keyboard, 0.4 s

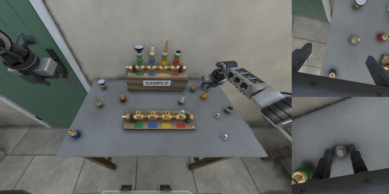R 402 471 506, 4 93 37, 99 0 -10, 34. L -340 272 308, 0 94 34, 100 0 -1, 110. Base. Head 0 49. Camera 495, 0 75 66, 100 0 0

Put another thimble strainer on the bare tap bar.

R> x24
